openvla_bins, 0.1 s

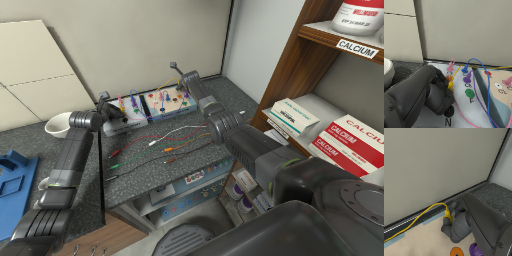R -76 -236 856, -54 30 79, 42 -71 56, 2, tips 20 34 106, 18 57 109, 7 45 63, -10 43 56, -22 42 51. L -332 -73 704, 44 11 89, 70 57 -42, 0, tips 18 -36 104, 18 -58 109, 6 -45 63, -10 -43 56, -22 -42 51. Base. Camera 531, 1 -66 -75

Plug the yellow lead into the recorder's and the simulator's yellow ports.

128 128 128 128 128 128 0 128 128 128 128 128 128 128 128 128 128 128 128 128 128 128 128 128 128 128 128 128 0 128 128 128 128 128 128 128 128 128 128 128 128 128 128 128 128 128 128
